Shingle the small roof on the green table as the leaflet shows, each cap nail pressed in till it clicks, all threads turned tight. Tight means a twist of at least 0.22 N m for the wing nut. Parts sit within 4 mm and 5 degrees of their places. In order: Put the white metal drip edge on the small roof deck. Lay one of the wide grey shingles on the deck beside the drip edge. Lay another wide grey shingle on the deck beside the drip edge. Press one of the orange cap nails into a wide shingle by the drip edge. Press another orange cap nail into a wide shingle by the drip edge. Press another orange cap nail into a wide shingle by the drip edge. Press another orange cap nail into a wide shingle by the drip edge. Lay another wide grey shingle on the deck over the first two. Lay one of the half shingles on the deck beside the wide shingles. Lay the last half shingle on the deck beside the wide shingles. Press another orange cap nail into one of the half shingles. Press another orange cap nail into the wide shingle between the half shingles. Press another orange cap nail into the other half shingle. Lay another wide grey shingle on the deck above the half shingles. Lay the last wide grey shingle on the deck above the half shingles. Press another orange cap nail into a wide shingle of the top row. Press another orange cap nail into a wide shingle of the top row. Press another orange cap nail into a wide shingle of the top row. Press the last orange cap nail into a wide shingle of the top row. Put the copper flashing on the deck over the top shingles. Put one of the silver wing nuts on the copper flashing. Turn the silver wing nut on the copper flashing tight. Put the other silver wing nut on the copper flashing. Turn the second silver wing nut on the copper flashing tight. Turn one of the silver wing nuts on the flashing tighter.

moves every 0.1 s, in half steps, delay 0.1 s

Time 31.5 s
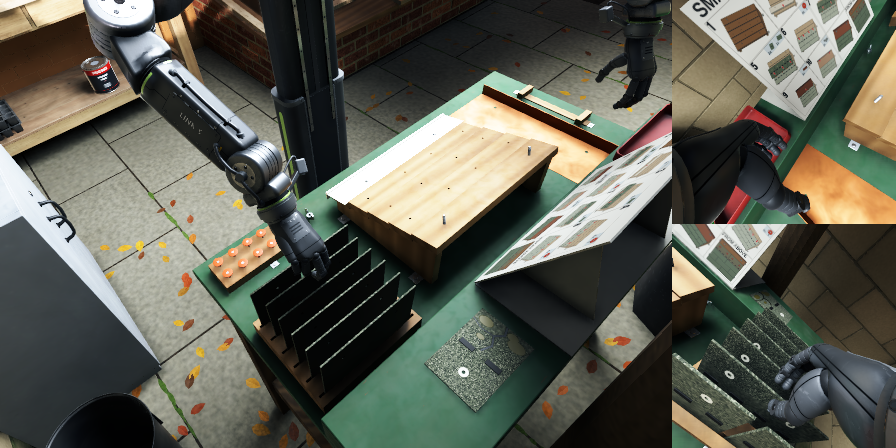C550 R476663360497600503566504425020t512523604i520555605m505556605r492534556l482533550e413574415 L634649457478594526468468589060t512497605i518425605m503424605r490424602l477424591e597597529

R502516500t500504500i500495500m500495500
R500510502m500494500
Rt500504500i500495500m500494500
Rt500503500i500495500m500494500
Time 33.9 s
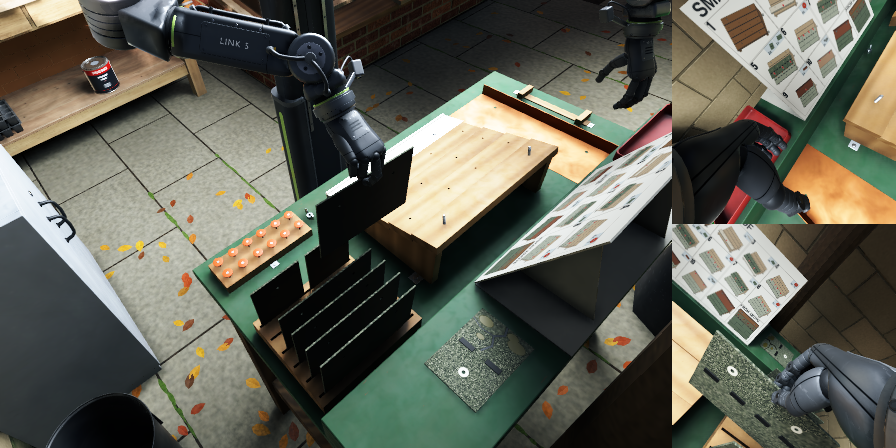C550 R508630387500600499565500424000t513534604i520543605m506543605r492535548l482535543e417568412 L634649457478594526468468589060t512497605i518425605m503424605r490424602l477424591e597597529

R595504599504500501500m497482488r499501499
R585510603507500504500e600520467
R573520613512500509500e603520472
R562528618515498514500e608516477
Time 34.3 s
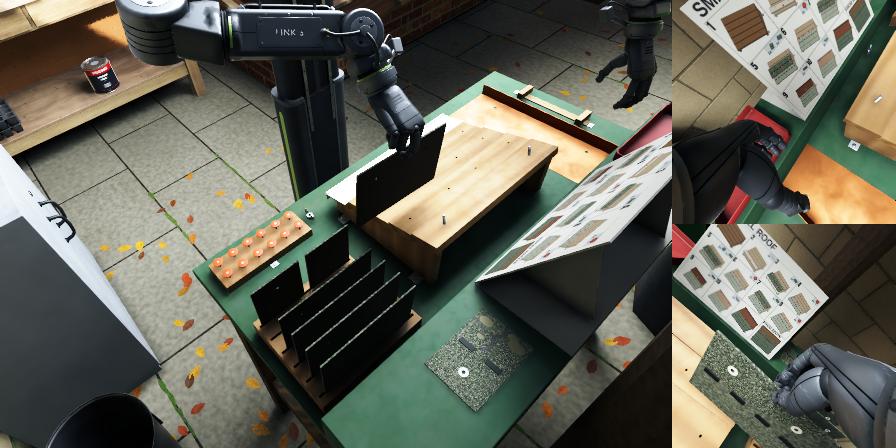C550 R522632405497600504565505424000t513534604i520543605m506542605r491535547l482535543e432572406 L634649457478594526468468589060t512497605i518425605m503424605r490424602l477424591e597597530

R554534623519498517500e613510482
R550536622521500517500e622492486
R548536624521500517500e633474493
R549538622521500517500e639460501
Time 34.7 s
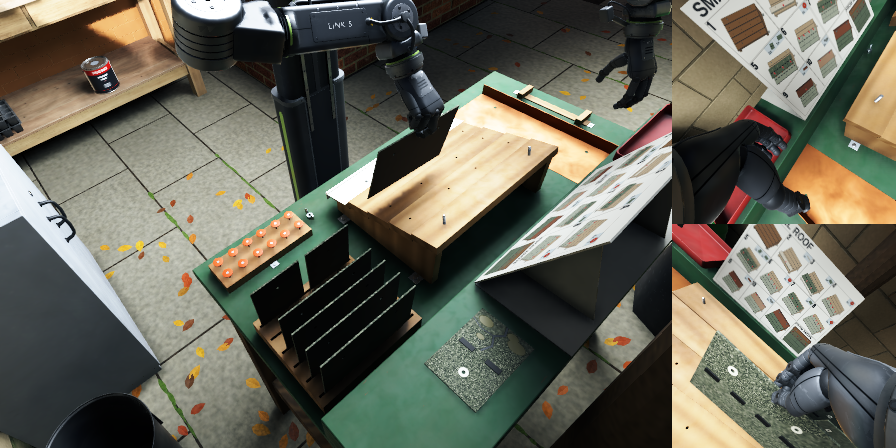C550 R531639426487598516564520426000t513534604i520543605m506542605r491535547l482535543e452572403 L634649457478594526468468589060t512497605i518425605m503424605r490424602l477424591e597597530

R547538621521500517500e646458514
R547538621519500517500e646464527
R547536621519500517500e633488536
R547536621519500517500e627502547
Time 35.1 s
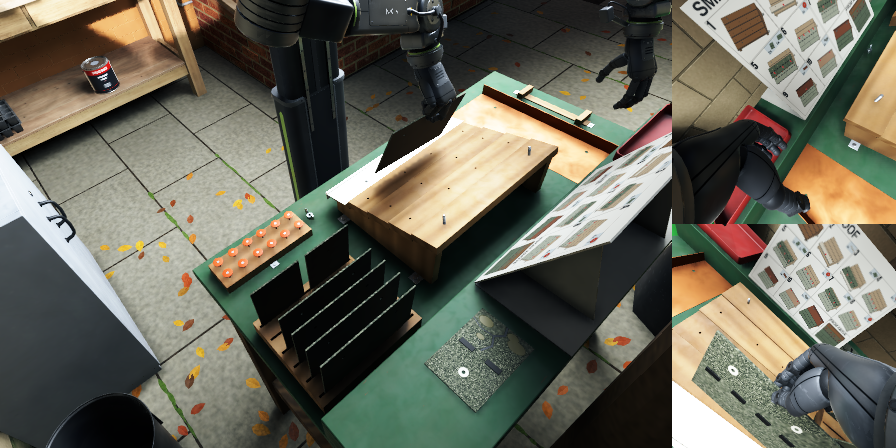C550 R538645444478594525562533428000t513534604i520543605m506542605r491535547l482535543e477566407 L634649457478594526468468589060t512497605i518425605m503424605r490424602l477424591e598597530

R547538621521500517500e619512555
R545538619521500515500e604524558
R540542605518500512500e584536556
R532544585514500509500
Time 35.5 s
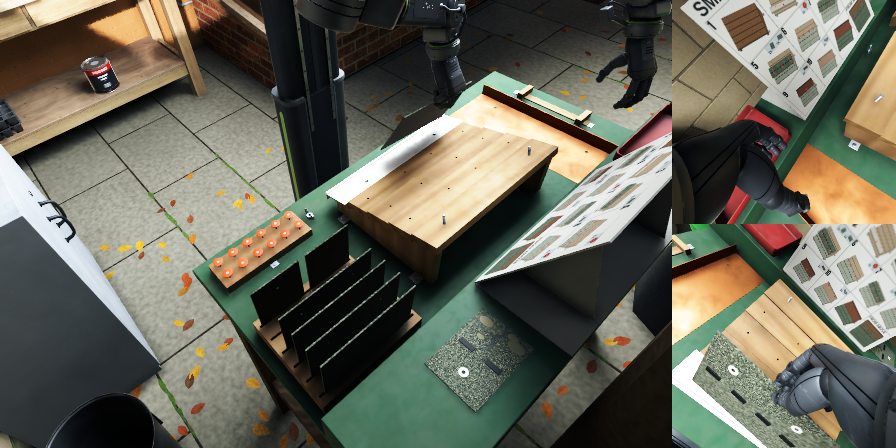C550 R546652467469588536557548433000t513534604i520543605m506542605r491535547l482535543e495570417 L634649457478594526468468589060t512497605i518425605m503424605r490424602l477424591e598597530

R518540555509500506500
R508530528505500503500 L496498501
R500518510
hold
